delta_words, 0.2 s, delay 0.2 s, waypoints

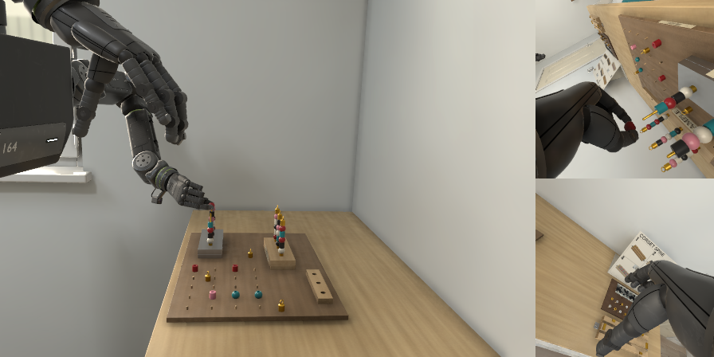R -137 38 417, 0 100 0, 100 0 -9, 81, tips 13 -10 103, 18 89 104, 3 90 105, -11 90 102, -24 88 86. L -136 273 1011, 94 32 11, -9 -6 99, 4, tips 13 -28 104, 13 -52 106, 6 -37 58, -9 -35 51, -18 -33 47. Base. Camera 416, 1 20 98, 100 -3 0

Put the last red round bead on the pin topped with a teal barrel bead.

R right 0t500500500i500500500 L down 8 away 1 tipaway 0 close 3t500495499i501504499m500500500r501501501l500500500 B500499500
